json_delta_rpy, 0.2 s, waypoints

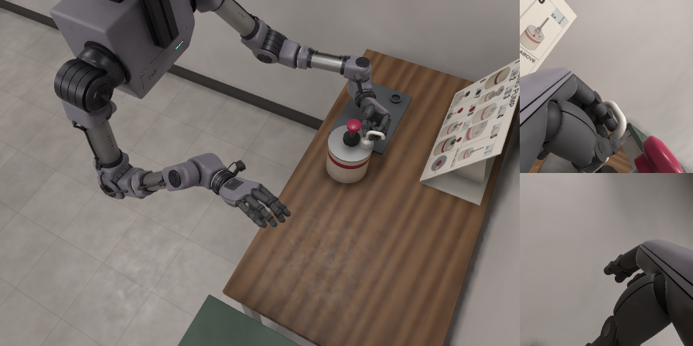R 524 -238 336, 83 -30 -46, 49 0 87, 96, tips 15 -12 123, 26 105 124, 5 106 125, -16 106 122, -40 102 103. L 609 199 192, 3 -100 -2, -99 -3 -10, 4, tips 15 -37 123, 21 -58 125, 5 -55 125, -12 -43 56, -28 -40 51. Base. Camera 762 -597 1240, -31 43 -85, 87 49 -7

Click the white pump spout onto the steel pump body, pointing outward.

{"right": {"rotation": {"roll": 0.1, "pitch": 0.0, "yaw": -0.1}}, "left": {"position": {"x": -0.3, "y": 0.0, "z": -4.0}, "rotation": {"roll": 0.0, "pitch": 0.0, "yaw": -1.0}, "grip": 0.00, "thumb": {"thumb_x": 1.3, "thumb_y": -16.9, "thumb_z": -6.7}, "index": {"index_x": -1.0, "index_y": 8.0, "index_z": -3.0}, "middle": {"middle_x": 0.0, "middle_y": 9.2, "middle_z": -4.2}, "ring": {"ring_x": 0.2, "ring_y": -0.1, "ring_z": 0.0}, "little": {"little_x": 0.3, "little_y": 0.5, "little_z": -0.3}}}
